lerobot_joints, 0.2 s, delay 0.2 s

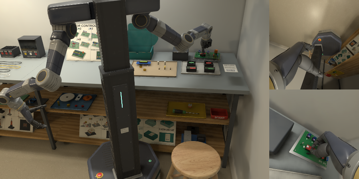R joints -77 -59 118 50 66 -55 -28, 269 -765 860, 0 -1 -100, 79 -61 0, 0, tips 15 37 124, 16 55 126, 6 43 74, -10 40 66, -21 39 59. L joints -36 -52 76 69 67 -100 56, 25 425 748, 26 -89 -38, 48 -23 85, 96, tips 15 12 123, 21 -106 124, 4 -106 125, -13 -107 122, -28 -104 102. Torso joints 598. Base. Camera -1228 220 1545, 83 -24 -50, -30 -95 -6
{"right_j1.pos": -77.1, "right_j2.pos": -59.4, "right_j3.pos": 118.1, "right_j4.pos": 50.4, "right_j5.pos": 65.8, "right_j6.pos": -55.2, "right_j7.pos": -28.0, "right_grip.pos": 0, "right_thumb_x.pos": 14.9, "right_thumb_y.pos": 37.0, "right_thumb_z.pos": 124.5, "right_index_x.pos": 16.2, "right_index_y.pos": 55.4, "right_index_z.pos": 125.7, "right_middle_x.pos": 6.3, "right_middle_y.pos": 43.3, "right_middle_z.pos": 73.9, "right_ring_x.pos": -10.1, "right_ring_y.pos": 40.5, "right_ring_z.pos": 66.0, "right_little_x.pos": -21.1, "right_little_y.pos": 39.5, "right_little_z.pos": 59.4, "left_j1.pos": -35.6, "left_j2.pos": -52.2, "left_j3.pos": 76.0, "left_j4.pos": 69.0, "left_j5.pos": 67.5, "left_j6.pos": -100.2, "left_j7.pos": 56.3, "left_grip.pos": 100, "left_thumb_x.pos": 15.0, "left_thumb_y.pos": 12.0, "left_thumb_z.pos": 123.1, "left_index_x.pos": 21.1, "left_index_y.pos": -105.7, "left_index_z.pos": 124.2, "left_middle_x.pos": 4.0, "left_middle_y.pos": -106.2, "left_middle_z.pos": 125.3, "left_ring_x.pos": -12.5, "left_ring_y.pos": -106.9, "left_ring_z.pos": 121.5, "left_little_x.pos": -28.1, "left_little_y.pos": -104.4, "left_little_z.pos": 102.2, "t1.pos": 598.3, "forward.pos": 0.0, "left.pos": 0.0, "turn_left.pos": 0.0}

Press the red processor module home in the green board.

{"right_j1.pos": -77.3, "right_j2.pos": -59.4, "right_j3.pos": 118.1, "right_j4.pos": 50.0, "right_j5.pos": 65.9, "right_j6.pos": -55.0, "right_j7.pos": -28.3, "right_grip.pos": 0, "right_thumb_x.pos": 14.9, "right_thumb_y.pos": 37.9, "right_thumb_z.pos": 124.6, "right_index_x.pos": 16.2, "right_index_y.pos": 55.5, "right_index_z.pos": 125.9, "right_middle_x.pos": 6.3, "right_middle_y.pos": 43.4, "right_middle_z.pos": 74.1, "right_ring_x.pos": -10.1, "right_ring_y.pos": 40.4, "right_ring_z.pos": 65.6, "right_little_x.pos": -20.8, "right_little_y.pos": 39.5, "right_little_z.pos": 59.5, "left_j1.pos": -35.6, "left_j2.pos": -52.2, "left_j3.pos": 76.0, "left_j4.pos": 69.0, "left_j5.pos": 67.5, "left_j6.pos": -100.2, "left_j7.pos": 56.3, "left_grip.pos": 100, "left_thumb_x.pos": 15.0, "left_thumb_y.pos": 12.0, "left_thumb_z.pos": 123.1, "left_index_x.pos": 21.1, "left_index_y.pos": -105.7, "left_index_z.pos": 124.2, "left_middle_x.pos": 4.0, "left_middle_y.pos": -106.2, "left_middle_z.pos": 125.3, "left_ring_x.pos": -12.6, "left_ring_y.pos": -106.9, "left_ring_z.pos": 121.5, "left_little_x.pos": -28.2, "left_little_y.pos": -104.4, "left_little_z.pos": 102.2, "t1.pos": 598.3, "forward.pos": 0.0, "left.pos": 0.0, "turn_left.pos": 0.0}
